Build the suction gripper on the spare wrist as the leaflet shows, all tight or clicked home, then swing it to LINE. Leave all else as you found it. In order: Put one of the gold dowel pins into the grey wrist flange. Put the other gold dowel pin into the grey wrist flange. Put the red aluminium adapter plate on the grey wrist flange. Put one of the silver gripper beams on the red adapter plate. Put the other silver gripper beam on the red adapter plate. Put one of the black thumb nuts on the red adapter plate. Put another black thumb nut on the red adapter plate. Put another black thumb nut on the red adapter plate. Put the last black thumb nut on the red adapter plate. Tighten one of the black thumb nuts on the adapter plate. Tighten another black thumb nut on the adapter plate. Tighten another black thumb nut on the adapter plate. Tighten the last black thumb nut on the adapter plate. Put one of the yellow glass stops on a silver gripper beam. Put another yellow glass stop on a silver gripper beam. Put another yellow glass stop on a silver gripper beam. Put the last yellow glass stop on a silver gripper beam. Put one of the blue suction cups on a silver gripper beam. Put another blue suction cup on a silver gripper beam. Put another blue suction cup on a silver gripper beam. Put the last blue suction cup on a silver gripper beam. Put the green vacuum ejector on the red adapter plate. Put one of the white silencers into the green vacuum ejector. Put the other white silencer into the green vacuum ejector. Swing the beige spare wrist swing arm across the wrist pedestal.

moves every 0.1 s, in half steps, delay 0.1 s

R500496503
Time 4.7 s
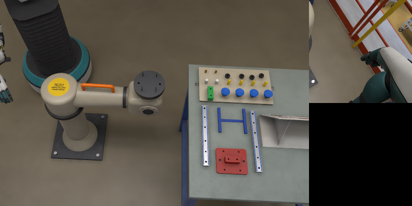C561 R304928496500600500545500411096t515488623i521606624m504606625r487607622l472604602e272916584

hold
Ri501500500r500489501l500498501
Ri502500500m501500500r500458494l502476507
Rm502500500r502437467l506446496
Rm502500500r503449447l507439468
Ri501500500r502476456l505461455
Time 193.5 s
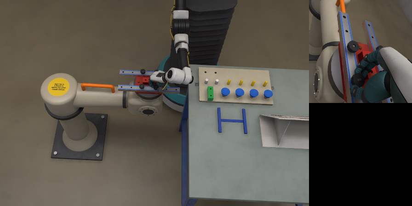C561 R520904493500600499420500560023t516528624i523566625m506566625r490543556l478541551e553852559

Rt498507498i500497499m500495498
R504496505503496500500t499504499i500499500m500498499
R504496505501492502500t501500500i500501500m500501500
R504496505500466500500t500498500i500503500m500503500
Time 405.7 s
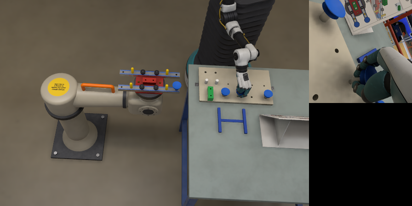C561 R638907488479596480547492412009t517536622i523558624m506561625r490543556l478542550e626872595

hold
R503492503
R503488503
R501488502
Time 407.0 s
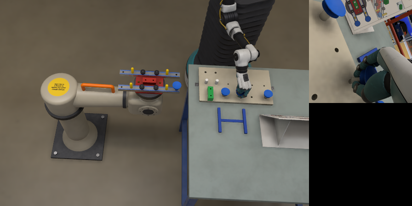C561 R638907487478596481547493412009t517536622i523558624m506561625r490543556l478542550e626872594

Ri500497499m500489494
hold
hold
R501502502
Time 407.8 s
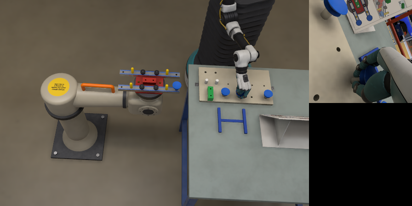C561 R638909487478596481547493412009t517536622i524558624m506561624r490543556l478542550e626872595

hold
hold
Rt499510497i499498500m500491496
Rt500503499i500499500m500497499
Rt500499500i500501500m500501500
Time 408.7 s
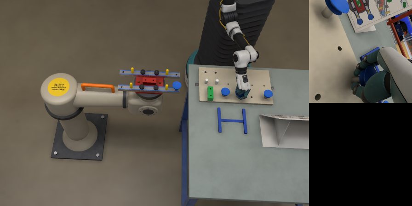C561 R638910487478596481547493412024t517528623i524565625m506569625r490542557l478541551e626872595

Rt498480501m500516500r500499504
Rr500499503l500499506
Rr500500502
Ri500501500l500500504
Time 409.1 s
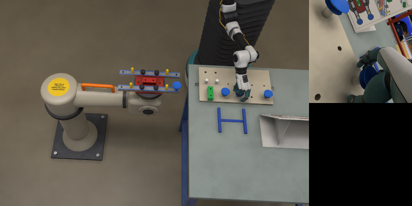C561 R638910487478596481547493412061t515509624i524584625m506585625r490541562l478539558e626872595

Rr500500502l501500502
Rr500500502
Rr500500502
Rr500500502
hold
Rr500499501
hold
R504490505
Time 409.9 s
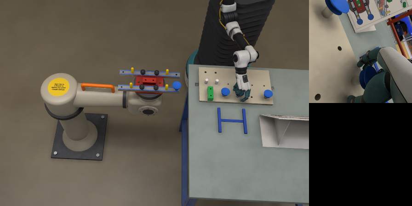C561 R638910487478596481547493412062t515508624i524585625m506585625r490540566l479539560e626872595

R507474505
R509460508
R508454509
R508448509
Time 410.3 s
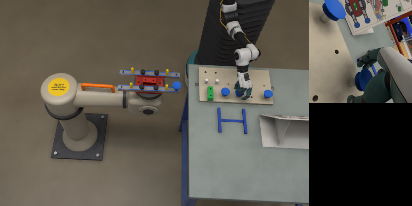C561 R639904488478596481547493412062t515508624i524585625m506585625r490540566l479539560e627872595

R507440508
R507430505
R505428506
R505440506
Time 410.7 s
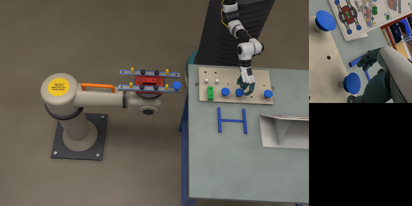C561 R640892489478596481547493412062t515508624i524585625m506585625r490540566l479539560e629871593

hold
R503490503
R501496502
hold
R500500500503500497500
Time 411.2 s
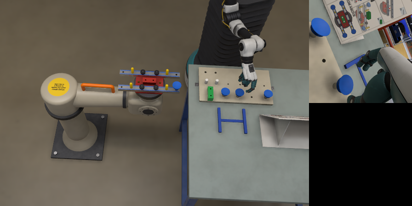C561 R641888489478596481547493412062t515508624i524585625m506585625r490540566l479539560e630870592

R491518492515500484500
R481538485525500470500
R476548484526500466500
R482546489520500474500
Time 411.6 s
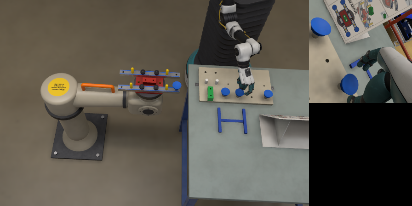C561 R638895487493600494546498411062t515508624i524585625m506585625r490540566l479539560e621868586

R492538497511500485500
R501532502t500506500i500495500m500495500
R504522505
R503512503i500495500m500495500
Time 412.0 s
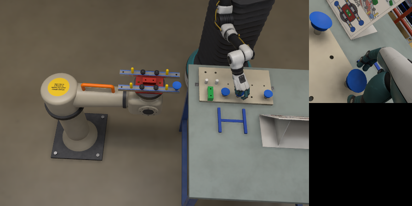C561 R638902486500600500546500411054t515512624i524581625m506582625r490540566l479539560e618867585

R500504503t500504500i500495500m500495500
Rt500504500i500495500m500495500
Rt500504500i500495500m500495500
Rt500504500i500495500m500495500
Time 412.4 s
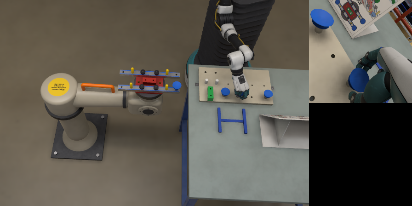C561 R637903486500600499546500411044t515517624i524576625m506576625r490540566l479539560e618867585

Rt500503500i500495500m500495500
Rt500499500i500495500m500495500
Rt500506499i499497499m500498499
Rt501518497i499493498m500494498r500501498l500500498
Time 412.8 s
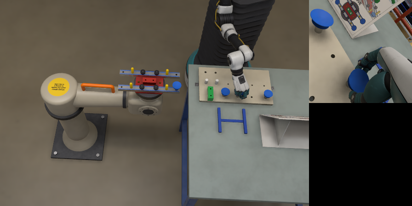C561 R637903486500600499546499411040t515516624i524572626m506572625r490540566l479539560e618867585

Rt502529493i499489497m500490496r500500497
R501484502t503528493i499487497m500488496l501500497
R501466502t502528493i498485497m499486496r500500497
R495452510500504500500r500500497l501501497
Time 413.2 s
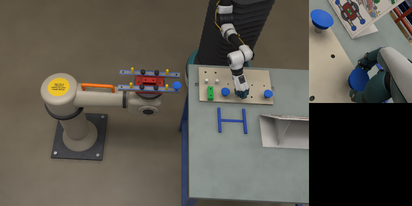C561 R637901486500600499546499411037t515520624i524572625m506572625r491540563l479539557e618867585

R484452522500512500500t502528492
R466462540500522500500r500500497l500500498
R448470562500536500500l500500498
R429480580500546500500r499501497l500500498
